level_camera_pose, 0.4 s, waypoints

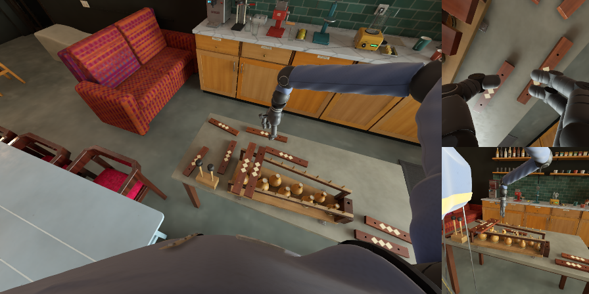R 281 771 650, -1 100 -1, -10 1 100, 50, tips 0 -37 160, 15 35 161, -15 35 161. Base. Camera 930, 0 82 57, 100 0 0
R570693413499600499490501600050t500500500i500500500m500500500 B500500500

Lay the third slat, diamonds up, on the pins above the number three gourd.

R578703431500600501533499594049t500501499m500500499
